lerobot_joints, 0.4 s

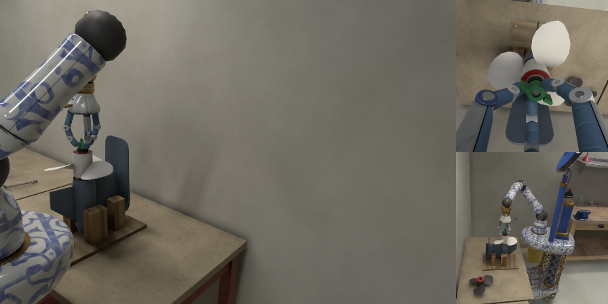R joints 15 42 86 106 -44 75 1, 349 292 332, 0 0 -100, 13 99 0, 25, tips 0 -20 149, 25 10 148, -13 7 147. Torso joints 529. Base. Camera 35 -729 635, 63 72 -29, 77 -63 9
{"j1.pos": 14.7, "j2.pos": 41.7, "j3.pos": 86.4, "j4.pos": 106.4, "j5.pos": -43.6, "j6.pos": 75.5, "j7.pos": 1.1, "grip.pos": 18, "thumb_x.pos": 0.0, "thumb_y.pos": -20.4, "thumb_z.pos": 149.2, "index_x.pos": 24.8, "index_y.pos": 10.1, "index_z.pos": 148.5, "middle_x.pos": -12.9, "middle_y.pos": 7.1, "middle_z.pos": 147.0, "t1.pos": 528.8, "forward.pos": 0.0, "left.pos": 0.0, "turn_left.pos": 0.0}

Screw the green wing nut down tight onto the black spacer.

{"j1.pos": 14.0, "j2.pos": 41.1, "j3.pos": 86.1, "j4.pos": 106.6, "j5.pos": -42.9, "j6.pos": 74.9, "j7.pos": 4.2, "grip.pos": 7, "thumb_x.pos": 0.0, "thumb_y.pos": -6.4, "thumb_z.pos": 146.9, "index_x.pos": 18.0, "index_y.pos": 10.8, "index_z.pos": 146.7, "middle_x.pos": -12.9, "middle_y.pos": 7.1, "middle_z.pos": 146.0, "t1.pos": 528.2, "forward.pos": -0.1, "left.pos": 0.1, "turn_left.pos": 0.0}
